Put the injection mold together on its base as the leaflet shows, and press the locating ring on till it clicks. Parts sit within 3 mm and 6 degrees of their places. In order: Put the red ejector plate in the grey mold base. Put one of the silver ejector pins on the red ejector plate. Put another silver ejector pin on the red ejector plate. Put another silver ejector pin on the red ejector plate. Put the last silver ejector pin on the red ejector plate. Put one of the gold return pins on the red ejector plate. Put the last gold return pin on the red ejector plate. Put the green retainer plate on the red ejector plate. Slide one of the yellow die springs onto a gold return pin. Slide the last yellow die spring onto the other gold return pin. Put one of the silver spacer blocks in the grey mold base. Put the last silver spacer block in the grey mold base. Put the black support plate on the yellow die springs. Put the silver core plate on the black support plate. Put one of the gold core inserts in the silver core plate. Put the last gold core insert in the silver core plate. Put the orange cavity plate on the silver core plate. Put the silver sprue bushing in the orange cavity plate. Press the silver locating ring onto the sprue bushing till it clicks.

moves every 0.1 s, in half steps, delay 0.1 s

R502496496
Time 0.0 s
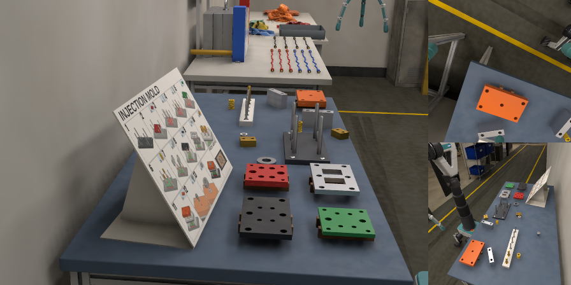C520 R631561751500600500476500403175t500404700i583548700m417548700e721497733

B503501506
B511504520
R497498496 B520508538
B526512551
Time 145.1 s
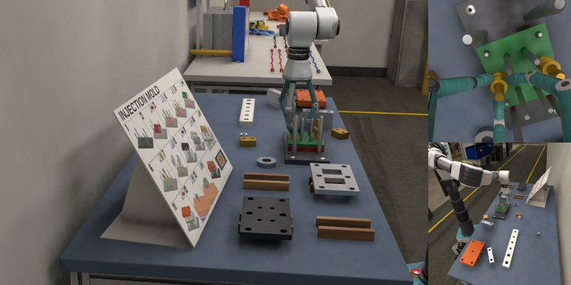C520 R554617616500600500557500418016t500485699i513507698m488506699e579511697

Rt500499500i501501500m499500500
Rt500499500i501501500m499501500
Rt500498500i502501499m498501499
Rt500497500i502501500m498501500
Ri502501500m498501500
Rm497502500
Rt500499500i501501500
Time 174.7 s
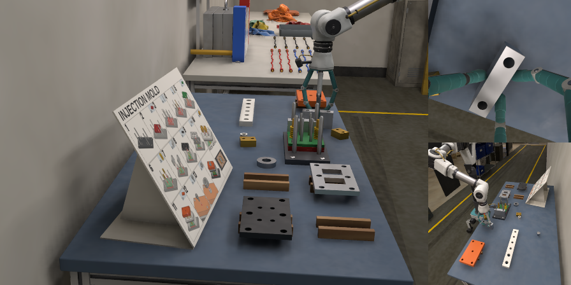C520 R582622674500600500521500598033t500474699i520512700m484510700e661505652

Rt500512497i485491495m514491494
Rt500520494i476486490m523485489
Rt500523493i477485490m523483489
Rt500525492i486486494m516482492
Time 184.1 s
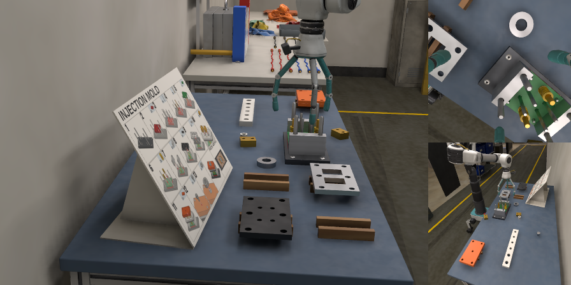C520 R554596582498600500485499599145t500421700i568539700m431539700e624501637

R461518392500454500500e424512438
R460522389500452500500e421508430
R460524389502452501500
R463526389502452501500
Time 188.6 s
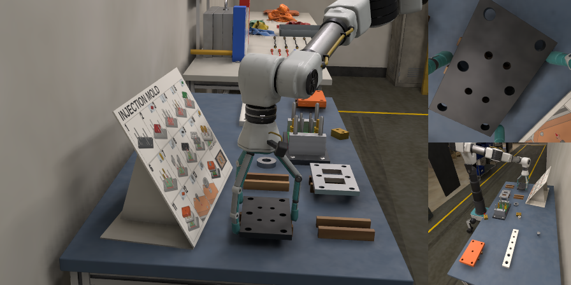C520 R519626496500600501400500509133t500425699i562536699m438536699e585523553

Rt500499500i495497500m500500501
Rm499500500
Ri495497500
Ri495496500
hold
Ri495496501
Rt500507501i491494501m509495501
Rt500521501i476484500m525486501
Rt500533500i462475496m539477498
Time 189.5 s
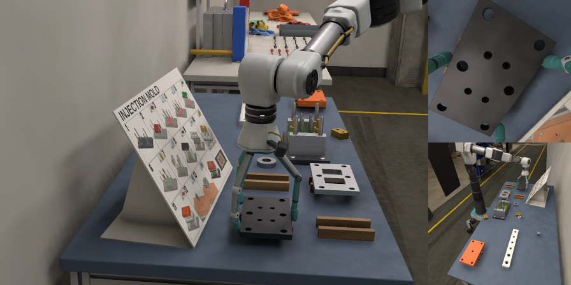C520 R519626496500600501400500509122t500426700i552534700m444535700e585523553

Rt500537499i463472495m535476497
Rt500544497i470469493m526472495
Rt500540498i480467494m516471496
Ri482465494m514469496
Ri483465495m513469496
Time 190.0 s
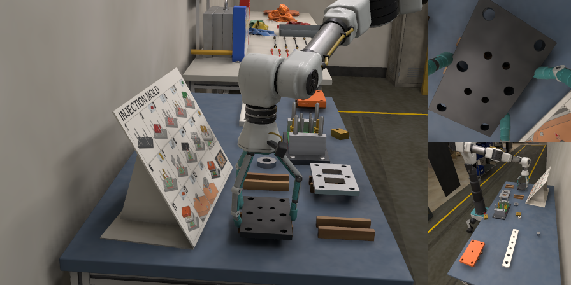C520 R519626496500600501400500509105t500427698i538533699m459533700e585523553

Ri485465495m512470496
Ri486466495m510470496
Ri488465495m509471496
Ri489465495m508471497
R504496497i490465495m507471497
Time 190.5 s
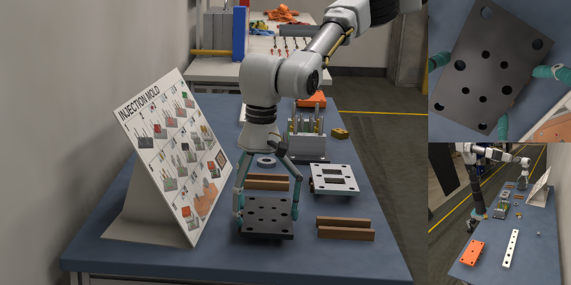C520 R519626496499600501400499509105t500424698i539530699m458530700e585523554

Ri491465495m505471497
Rm504470497
hold
hold
R504478500
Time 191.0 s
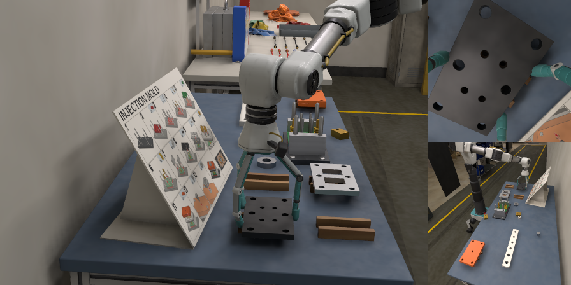C520 R519626496499600501400499509105t500423697i539529699m457529700e585523554

R506464505
R510454525e493468544
R519456550e493466571
R528456584e496462604
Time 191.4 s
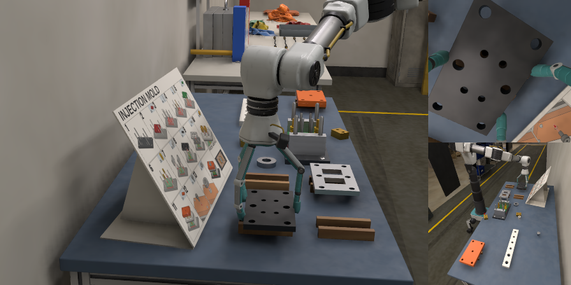C520 R520621499499600501400499509105t500423697i539529699m457528700e584519560

R535454606e506466627
R539452621e515462636
R541452625e525464634
R540454627e532466627
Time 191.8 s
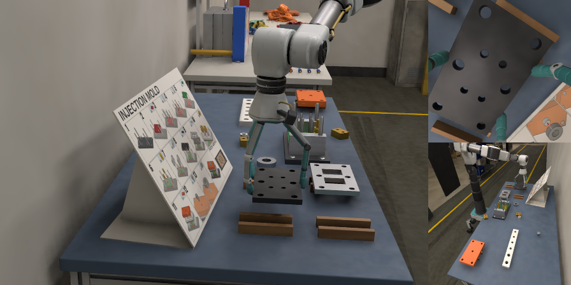C520 R526614519499600501400499509105t500422697i539529699m457528700e586512583

R540454627e539466621
R540454627e544466615
R540452627e552466612
R543454626e560470610
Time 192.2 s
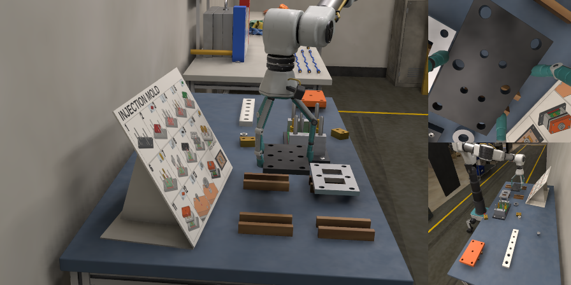C520 R533607540499600501400499509105t500422697i539529699m457528700e594506604

R541454625t500546500e564470603
R542456628e570472599
R540456627e572474591
R541462629e577478587
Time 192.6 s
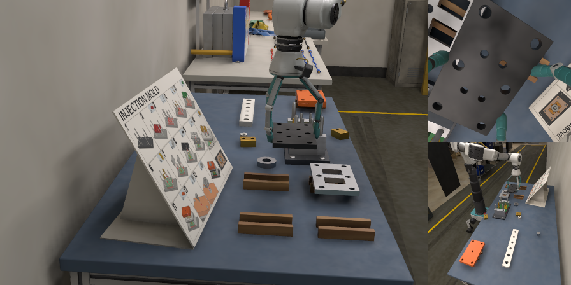C520 R540600562499600501400499509105t500423697i539529699m457528700e606502621

R542466628e583480583
R543472630e586484578
R543476630e588490570
R543482630e586492565
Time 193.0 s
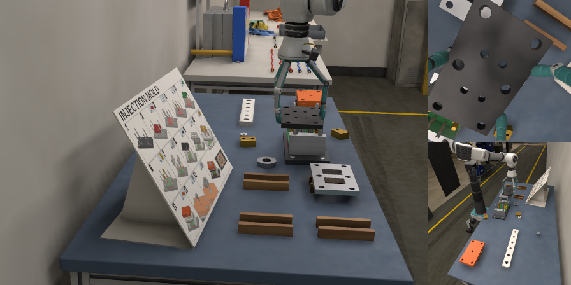C520 R548596584499600501400499509105t500423697i539529699m457528700e621499635

R541488629e584496555
R542494628e586500551
R539494621500500500500e581502544
R533500598e560502531
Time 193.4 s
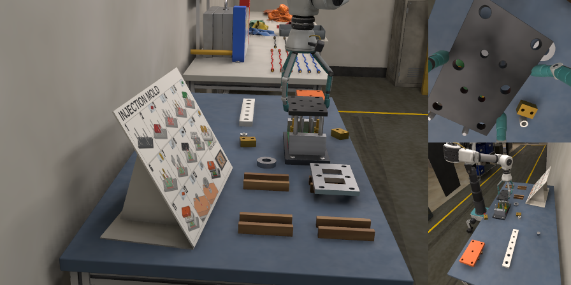C520 R554595606499600500400499509105t500423697i539529699m457528700e636498644

R524504571
R514504539
hold
hold
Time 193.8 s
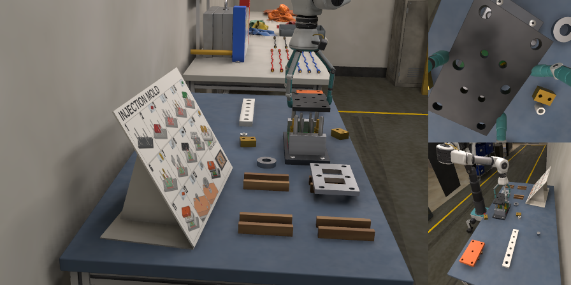C520 R558597616499600500400499508105t500423697i539529699m457528700e642499646

hold
hold
R500496496
R497500492
R496504491502500501500
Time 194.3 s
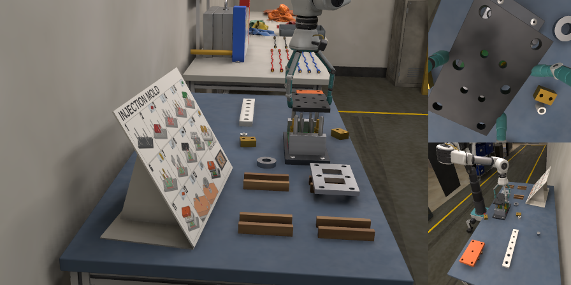C520 R557597616499600500400499509105t500423697i539529699m457528700e641499646

R496506491
R498506495
R501508498t500547500i491467495
R503508499
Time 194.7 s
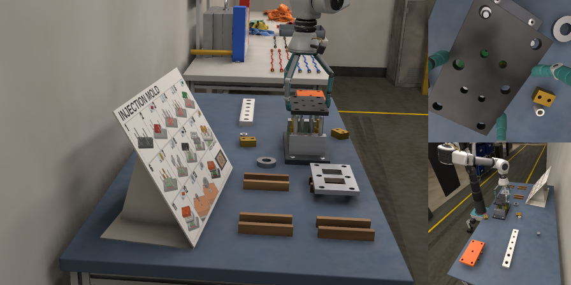C520 R556599615499600501400498509105t500423697i539529699m457528700e640500646

R504508497
R502508496
R502508496
R502508496
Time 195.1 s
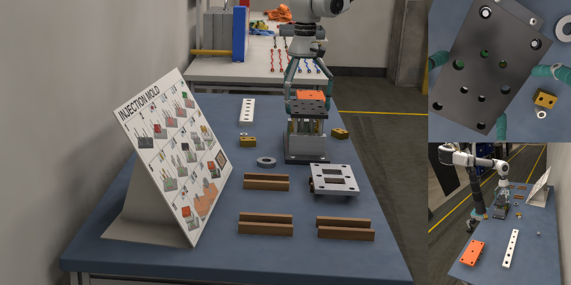C520 R556602615499600501400498509105t500423697i539529699m457528700e639500646

R504508497
R504508497
R504508497
R502508496
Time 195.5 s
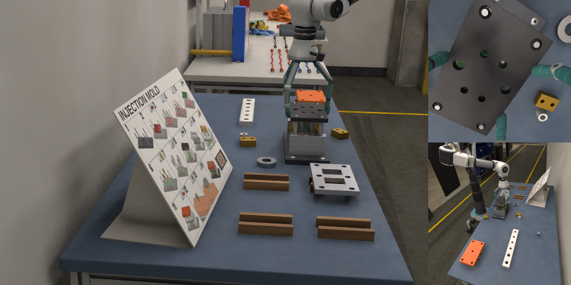C520 R556604615499600501400499508105t500423697i539529699m457528700e639501645

R502508496
R502508496
R502508496
R502508496
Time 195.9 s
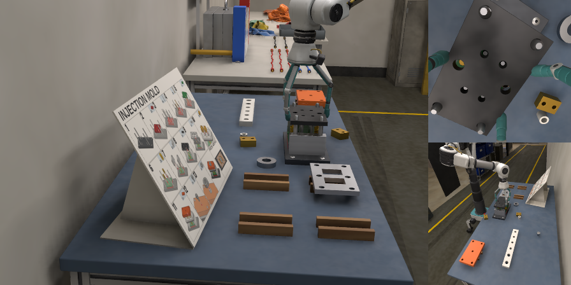C520 R556606615499600501400498508105t500423697i539529699m457528700e639502645

R504510497
R504510497
R504508497
R502508496
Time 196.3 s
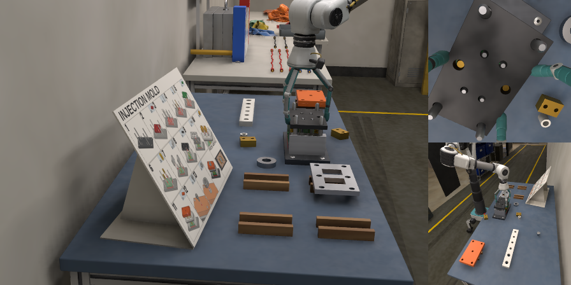C520 R556609615499600501400499508105t500423697i539529699m457528700e638503645

R502508496
R502508496
R502508496
R504508497
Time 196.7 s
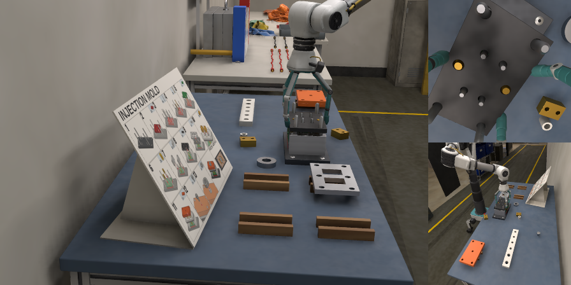C520 R556611615499600501400499508105t500423697i539529699m457528700e638504645

R504508497
hold
hold
hold
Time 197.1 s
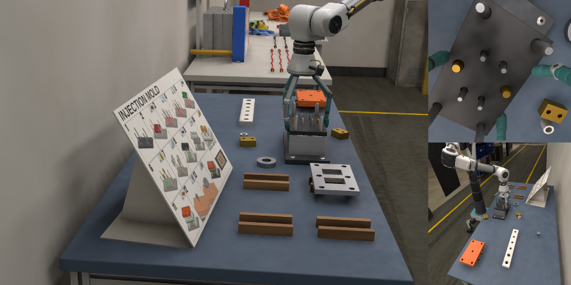C520 R556613615499600501400498508105t500423697i539529699m457528700e637505644

hold
R502498496502500501500t500524502i493487499m505491499
Rt500499500i500500501m500500501
Ri501500500m499500500
R501496498500500500500t500498500i502500500m498500500
Rt500499500i503500499m498500499
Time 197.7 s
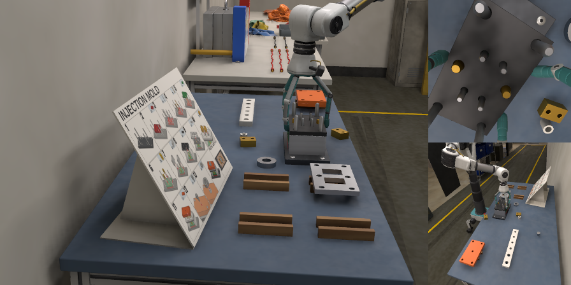C520 R556613615498600502400498508109t500420697i539531699m456530700e637505644

Rt500498500i504500500m497500500
Rt500495501i514503500m487505500
Rt500491502i527509500m479509500
Ri526509500m481508500
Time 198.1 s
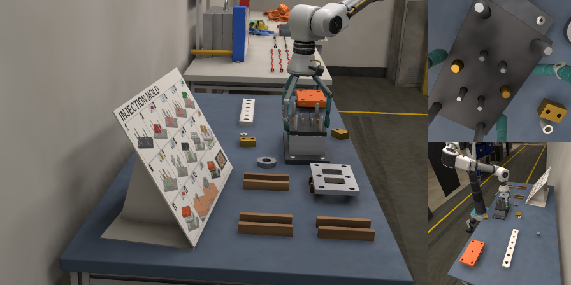C520 R556613615498600501400498508124t500415698i549533700m448533700e637505644

Rt500499501i514505500m489505499
Rt500504500m496501499
Rt500505500
Rt500504500
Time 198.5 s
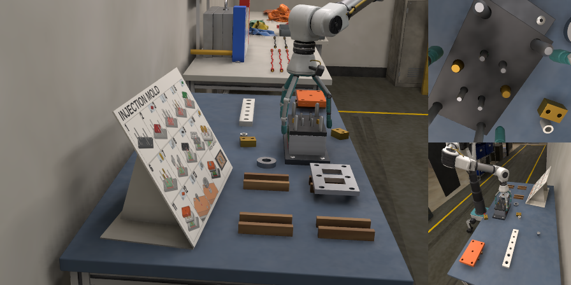C520 R556613615498600502400498508150t500414699i569540700m432539700e637505644

Rt500504500
Rt500504500
Rt500505500
hold
hold
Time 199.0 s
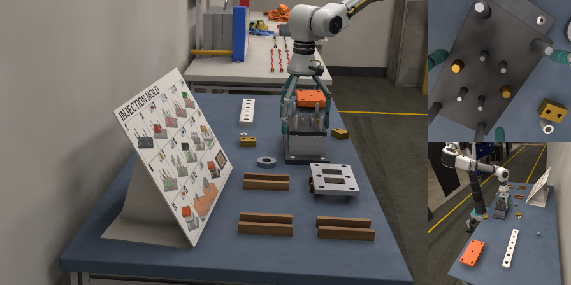C520 R556613615498600502400498508146t500420699i569540700m432539699e637505644

hold
Rt500502501
hold
hold
R499498497t500503501
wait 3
R502476496t500504500e505488503
R501452494e511480505
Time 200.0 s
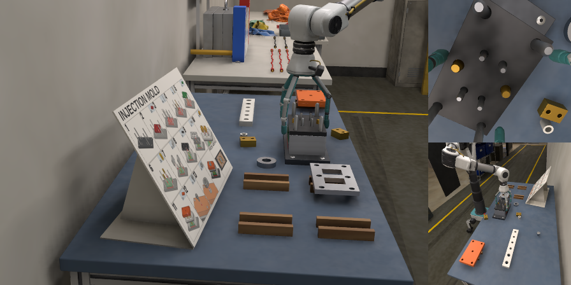C520 R556613615498600502400498508146t500420700i569540700m432539699e637505644

R504428475t500504500e506470505
R508420450e501472503
R514430417t500499500
R517444394t500498500
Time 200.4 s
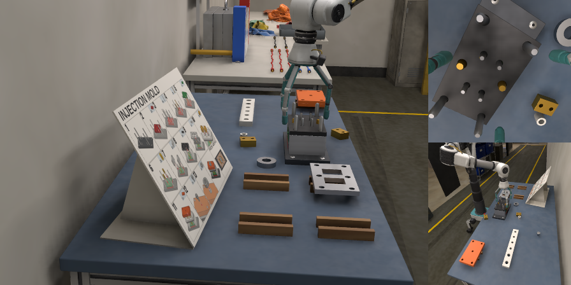C520 R557603611498600502400498508143t500424700i569540700m432539699e638500645

R518456379499500497500t500498500
R517464376
R515470388t500499500
R515478404
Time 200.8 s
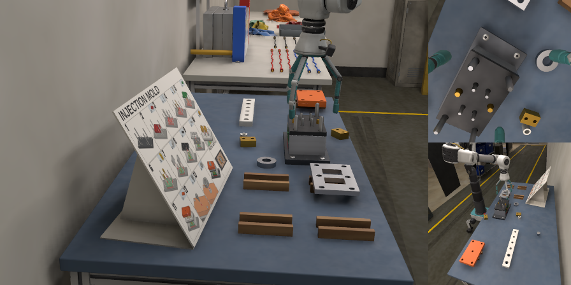C520 R559595591498600501400498508144t500422700i569540700m432539699e631499641

R514490417
R514506424e468502479
R513528423e462510474
R512548416e456518468
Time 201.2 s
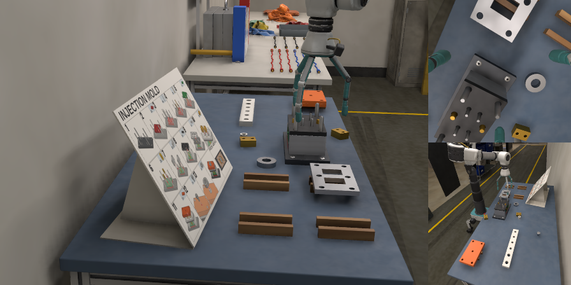C520 R560594577499600501400499508145t500422700i569540700m432539699e624499637

R515566406498500499500
R516574400
R515574397
R516574400
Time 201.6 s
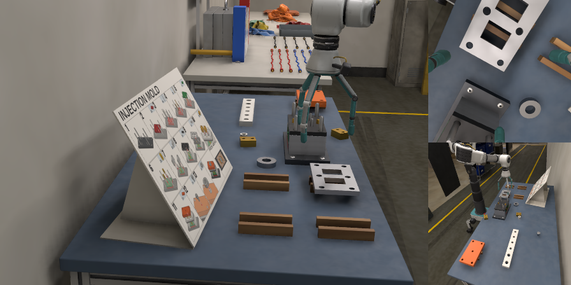C520 R562605562499600501400499509145t500422700i569540700m432539699e614505629

R514562415
R512548434
R507528461
hold
